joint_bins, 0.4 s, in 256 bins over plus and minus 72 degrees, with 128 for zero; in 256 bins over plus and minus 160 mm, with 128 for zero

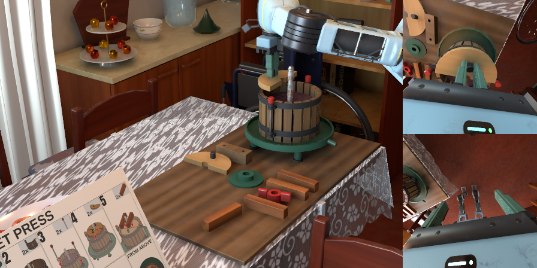R joints 151 28 -90 100 -57 101 -105, 420 -100 418, 0 0 -100, 0 -100 0, 110. L joints -35 120 65 97 104 -88 49, 507 376 242, 0 -1 -100, 26 -96 0, 15. Torso joints 407. Base. Camera -861 1655 906, 73 -54 -42, -60 -80 -3

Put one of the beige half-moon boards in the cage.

128 128 128 128 128 128 128 255 129 126 127 134 126 129 131 1 128 128 128 128
